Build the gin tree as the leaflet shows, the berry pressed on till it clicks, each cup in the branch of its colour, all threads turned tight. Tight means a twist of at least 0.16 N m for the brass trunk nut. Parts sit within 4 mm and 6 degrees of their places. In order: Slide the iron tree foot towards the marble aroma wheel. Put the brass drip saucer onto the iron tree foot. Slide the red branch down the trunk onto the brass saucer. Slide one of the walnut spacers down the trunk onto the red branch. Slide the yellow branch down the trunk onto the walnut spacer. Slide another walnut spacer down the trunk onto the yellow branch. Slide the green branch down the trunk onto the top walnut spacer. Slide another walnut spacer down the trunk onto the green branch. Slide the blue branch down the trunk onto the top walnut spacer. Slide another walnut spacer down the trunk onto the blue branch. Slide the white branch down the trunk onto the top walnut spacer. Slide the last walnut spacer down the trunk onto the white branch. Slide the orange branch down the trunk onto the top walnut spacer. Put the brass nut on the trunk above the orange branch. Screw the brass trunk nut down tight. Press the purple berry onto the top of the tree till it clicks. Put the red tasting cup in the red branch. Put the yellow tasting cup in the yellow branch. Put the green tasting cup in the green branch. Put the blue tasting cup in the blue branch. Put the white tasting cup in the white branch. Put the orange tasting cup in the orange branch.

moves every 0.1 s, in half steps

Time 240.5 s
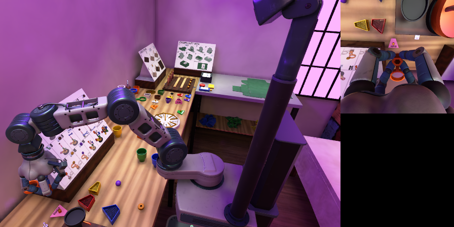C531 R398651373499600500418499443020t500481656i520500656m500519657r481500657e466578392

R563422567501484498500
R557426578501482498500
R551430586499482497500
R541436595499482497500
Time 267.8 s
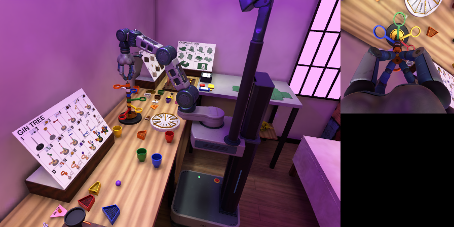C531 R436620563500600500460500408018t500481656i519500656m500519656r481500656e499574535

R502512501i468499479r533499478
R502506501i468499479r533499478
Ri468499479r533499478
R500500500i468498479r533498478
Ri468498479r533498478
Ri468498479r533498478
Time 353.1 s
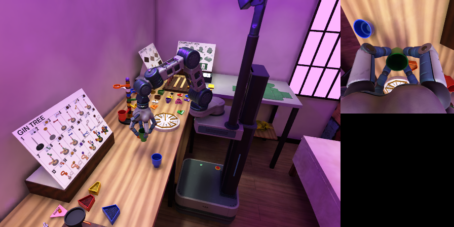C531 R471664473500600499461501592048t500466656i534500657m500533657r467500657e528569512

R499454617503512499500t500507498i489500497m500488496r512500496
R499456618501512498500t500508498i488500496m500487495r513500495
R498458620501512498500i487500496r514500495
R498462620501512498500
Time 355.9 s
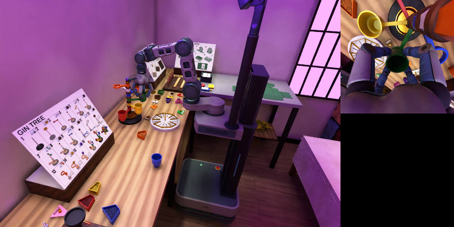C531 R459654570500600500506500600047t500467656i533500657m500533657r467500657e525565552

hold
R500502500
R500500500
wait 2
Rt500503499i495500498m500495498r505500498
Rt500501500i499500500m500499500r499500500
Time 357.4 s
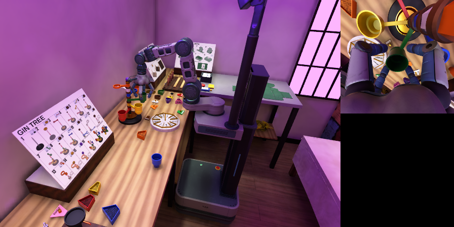C531 R459654570500600500506500600072t500455657i545500657m500546657r455500657e525565552

R510450496502498505500
R530424491503494514500
R551406482505490526500
R566402476508488534500
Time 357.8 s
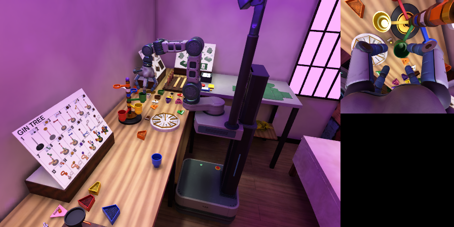C531 R466637567486599502501498600072t500455658i546500658m500546657r455500657e540563547

R571414460511484537500
R568432435514478534500
R555462410515476528500
R536494392515476517500e590528459
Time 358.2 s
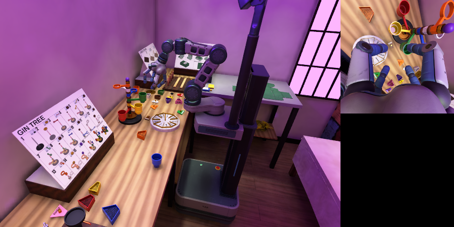C531 R478626555464593507489488599072t500455658i546500658m500546657r455500657e572570536

R520520383514478508500
R510536383514480504500
R506544386513480501500
R504550387510482498500
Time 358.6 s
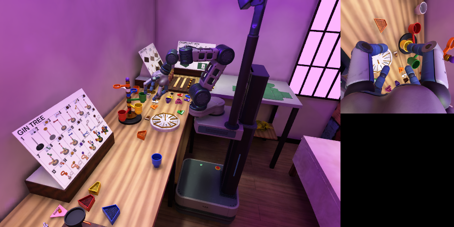C531 R480633528459590510473477594072t500455658i546500658m500546657r455500657e578569532

R504552387509482493500
R505552389508482490500
R506552390505482489500
R509552389504482486500
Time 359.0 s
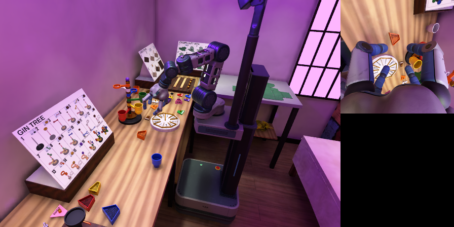C531 R482645504464593511460474588072t500455658i546500658m500546657r455500657e568564526

R511552390502480484500
R513552391501480483500
R514554393499482482500
R515554391498482480500
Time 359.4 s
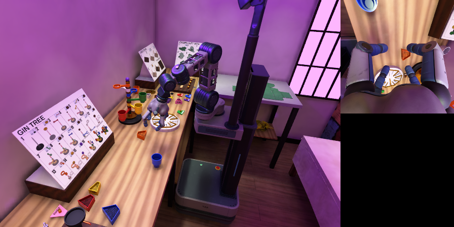C531 R485656481476597508446479581072t500455658i546500658m500546657r455500657e555563514

R516554392497482477500
R516554394495480476500
R517552397492482477500
R515550402491482479500
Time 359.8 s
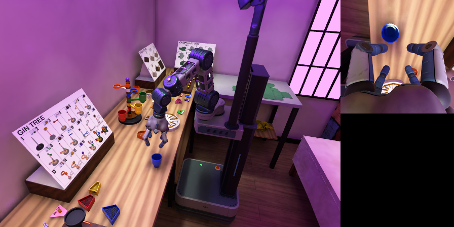C531 R488667461490599505434490575072t500455658i546500658m500546657r455500657e542568500

R514540419492486482500
R508528445493490486500
R504514469495494491500
hold
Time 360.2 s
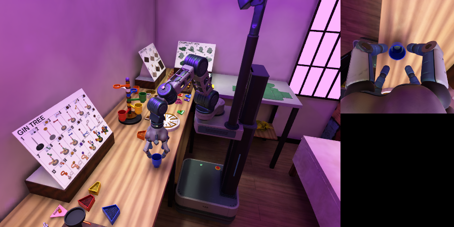C531 R491674447500600501428499569072t500455658i546500658m500546657r455500657e535574492

hold
R499498502
hold
R499502502
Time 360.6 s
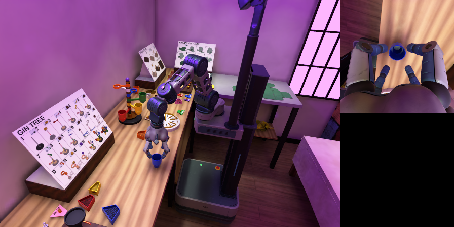C531 R491673447500600500428500569072t500455658i546500658m500546657r455500657e535574492

R499514502
R500528500
R500546500
R500554500
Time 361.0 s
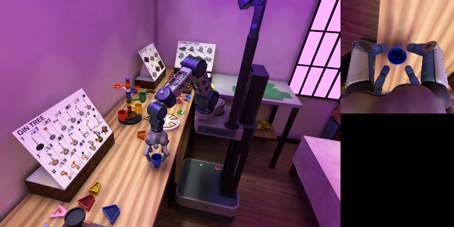C531 R491681447500600501428500569072t500455658i546500658m500546657r455500657e533575490

R499544502
R500526500
R500512500
hold
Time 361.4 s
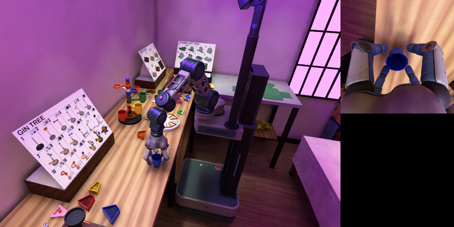C531 R491686447500600500428500569072t500455658i546500658m500546657r455500657e531578488

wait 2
Rt500511500i488500500m500489501r511500501
Rt500506499i490500498m500491499r508500499
Rt500504499i496500499m500497500r503500500
Rt500504500i496500500m500495500r505500500
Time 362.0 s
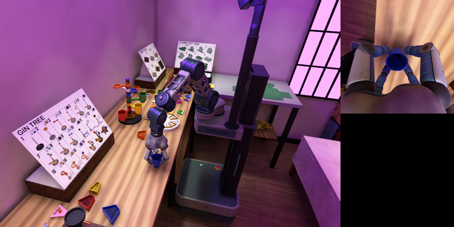C531 R491686447500600500428500569057t500462657i538500657m500538657r462500657e531578488

Rt500510497i486500496m500486496r514500496
Rt500503500i497500500m500496500r503500500
Rt500506498i491500497m500490497r509500497
Rt500511497i483500494m500483494r517500494
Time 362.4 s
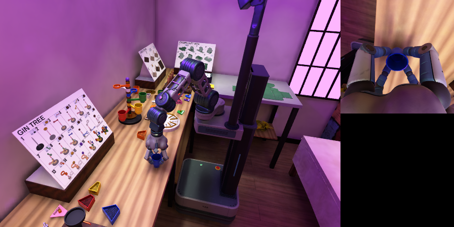C531 R491686447500600500428500569049t500466657i534500657m500534657r465500657e531578488

R500492500t500514495i479500491m500478491r522500491
R500478500t500512495i480500492m500480492r520500492
R499456508t500511496i483500493m500482493r518500493
R493430523t500509497i484500494m500484494r516500494
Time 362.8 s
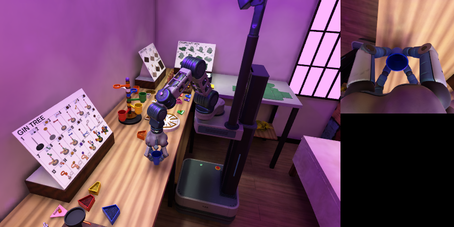C531 R491679448500600500428500569047t500467656i533500656m500533657r467500656e533576490

R485418548i485500494
R475422576r515500494
R468430597i485500495m500485494
R468436608t500509497i486500495
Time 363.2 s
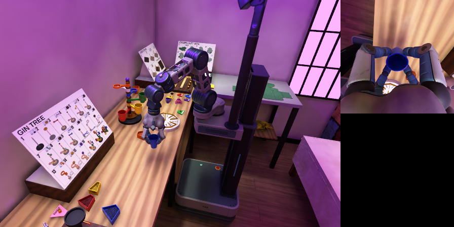C531 R486665462500600500428500569047t500467656i533500656m500533657r467500656e537569503

R469442611
R472448614e519482560
R473452617e518486555
R475454617e516490554
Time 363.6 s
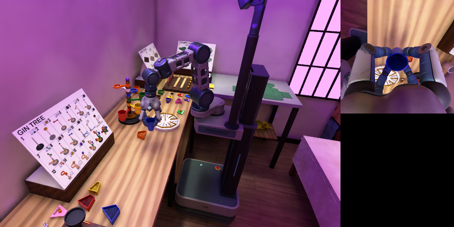C531 R480652489500600500428500569047t500467656i533500656m500533657r467500656e541564517

R474458619501498498500e514494551
R476460620
R478460621
R478462621
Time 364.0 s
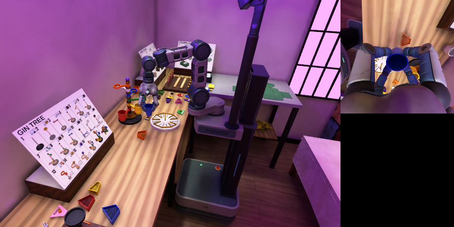C531 R475644514500600499427500568047t500467656i533500656m500533657r467500656e544563528

R476464620
R478464621
R478464621
R478466621502498501500
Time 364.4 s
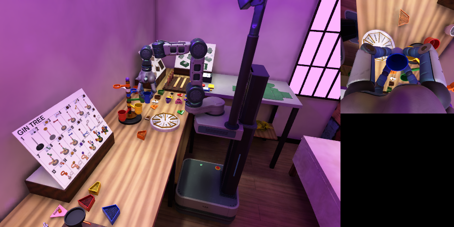C531 R471637536500600499427500568047t500467656i533500656m500533657r467500656e542563536

R478468621
R476470620501498498500
R470472620501498498500
R464474619502496501500
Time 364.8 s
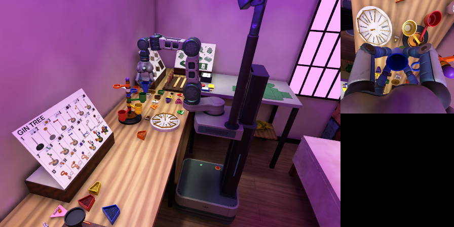C531 R465630565501600500425501567047t500467656i533500656m500533657r467500656e536563546

R457478614502494501500
R446486610500492500500
R430502586500490500500
R415524549501486503500
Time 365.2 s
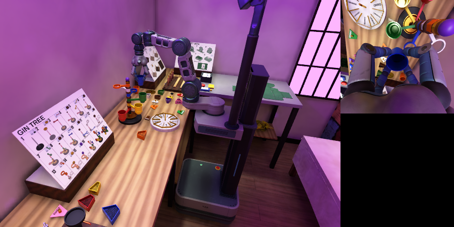C531 R454628585501600499422501562047t500467656i533500656m500533657r467500656e521567560

R420534510501486503500
R443530487501488503500
R468518483
R488506488
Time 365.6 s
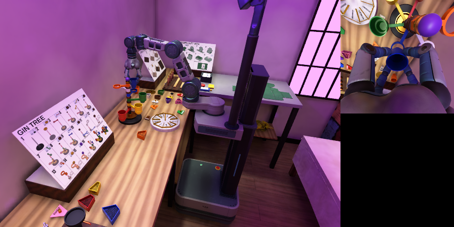C531 R442634585500600500417500556047t500467656i533500656m500533657r467500656e510572563

R498502495
R501500498500500500500
hold
hold
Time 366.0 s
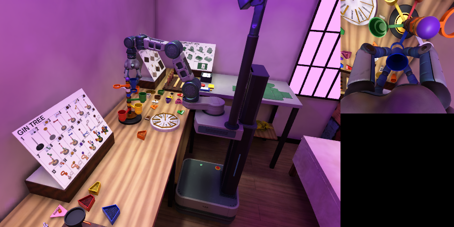C531 R442634584500600500417500556047t500467656i533500656m500533657r467500656e510572563

R500510500
R500520500
R500530500
R500534500
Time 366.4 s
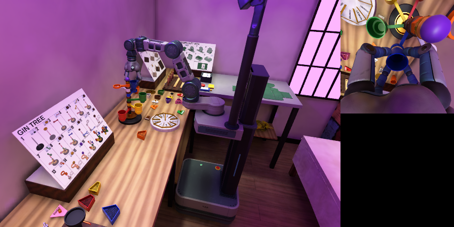C531 R441639584500600500417500556047t500467656i533500656m500533657r467500656e510572563

R500534500
R500528500
R500520500
R500512500
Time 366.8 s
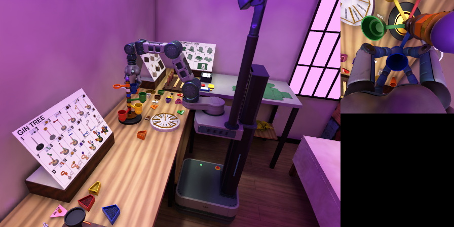C531 R441644584500600500417500556047t500467656i533500656m500533657r467500656e510572563

R500506500
hold
hold
Rt500504499i493500498m500492498r507500498
Rt500500499i499500500m500499500r499500500
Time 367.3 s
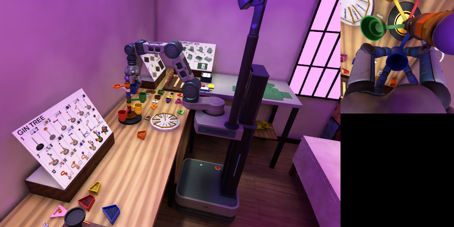C531 R441645584500600500417500556047t500467656i533500656m500533657r467500656e510572563

Rt500498500i502500500m500502500r498500500
Rt500496500i504500500m500504500r496500500
Rt500490501i510500500m500510500r491500500
Rt500490501i510500500m500511500r490500500
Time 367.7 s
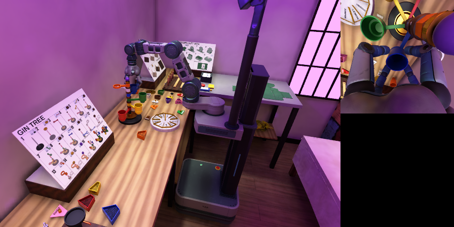C531 R441645584500600500417500556061t500459657i540500657m500540657r460500657e510572563

Rt500493501i508500501m500508501r493500501
Rm500504500
R500492500m500501500
R502478501
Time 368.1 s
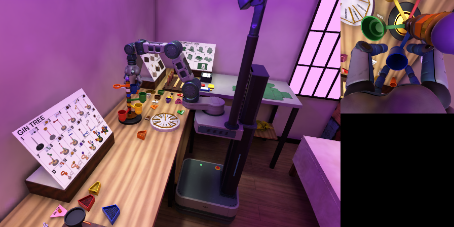C531 R441643584500600500417500556072t500455657i545500658m500545657r455500658e510572563

R500452506503496508500
R498422514506492522500
R498400525512486540500
R498394536518478555500
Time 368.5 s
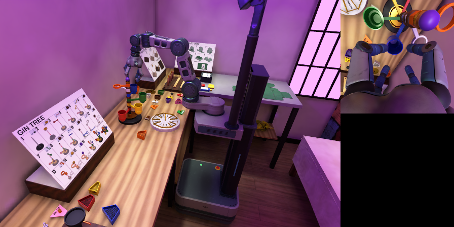C531 R440626589479598506415479548072t500455657i545500658m500545657r455500658e519568561

R492398518523470559500
R484406481528462553500e590482449
R477422441530458536500e563492442
R474444407533458520500
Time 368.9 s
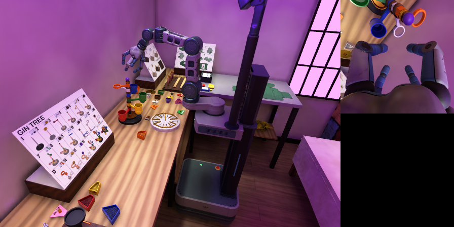C531 R436608582446583513419444516072t500455657i545500658m500545657r455500658e538563552

R473462393529462508500
R473474387528464501500
R472486385526466495500
R470498384525466493500
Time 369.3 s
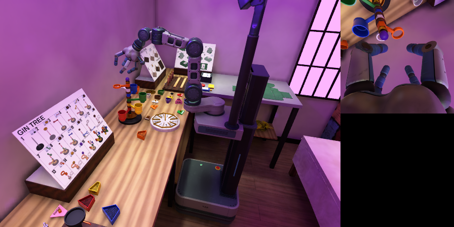C531 R430603558442580514419445482072t500455657i545500658m500545657r455500658e538563542

R467514387522468494500
R462532393521472496500
R457552404520476498500
R454572418519478501500
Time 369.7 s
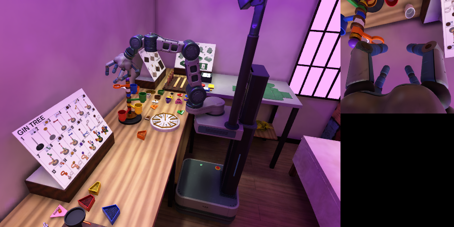C531 R421611537442580514423452458072t500455657i545500658m500545657r455500658e531565532

R455586432514482504500
R456594445511486505500
R456600456510490506500
R455606466508492508500
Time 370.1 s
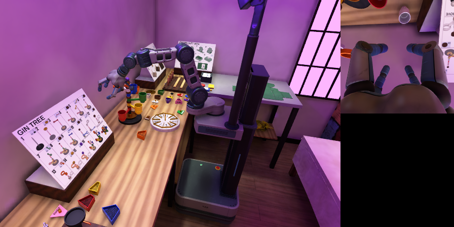C531 R411631525438577516429454446072t500455657i545500658m500545657r455500658e522568526

R457608473505494509500
R458610481503496508500
R459608483503498508500
R463604489501500509500
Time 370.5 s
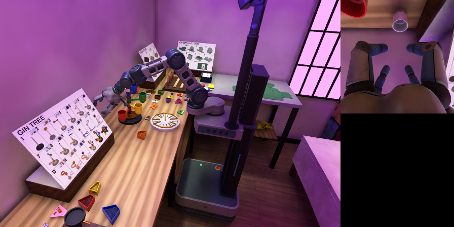C531 R402654521434573517433453443072t500455657i545500658m500545657r455500658e511575521

R470586494499500508500
R478560500500500506500
R487532501
hold
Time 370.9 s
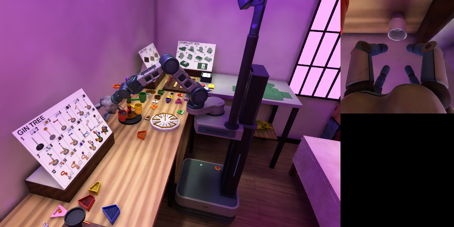C531 R398665520432571517435451443072t500455657i545500658m500545657r455500658e503582519

R499502502
hold
hold
R497508501t500494500i506500500m500506500r494500500
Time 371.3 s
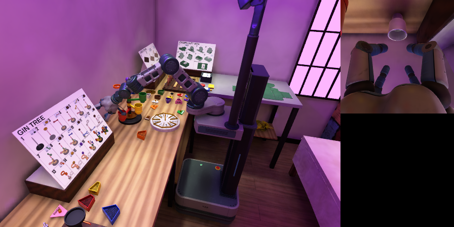C531 R398665520431571517435450443072t500455657i545500658m500545657r455500658e503582519

R495518502t500486500i514500500m500514500r486500500
R490526502
R488528504
R488532504
